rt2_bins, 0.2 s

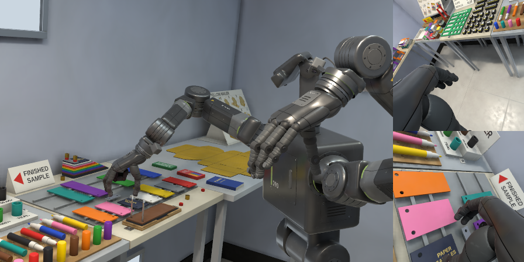R 505 -265 53, -1 -2 -100, 99 -14 -1, 62, tips 15 8 125, 24 85 125, 6 85 126, -10 40 66, -22 39 59. L 381 494 353, 0 0 -100, -100 0 0, 96, tips 15 12 123, 21 -106 124, 4 -106 125, -13 -107 122, -28 -104 102. Base. Camera 788 1195 556, -32 -93 -19, -95 31 10

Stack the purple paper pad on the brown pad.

0 139 113 127 129 128 158 91 128 128 128 128 128 128 128 128 128 128 128 128 128 128 128 128 128 128 128 128 128 0 128 128 128 128 128 128 128 128 128 128 128 128 128 128 128 128 128 128
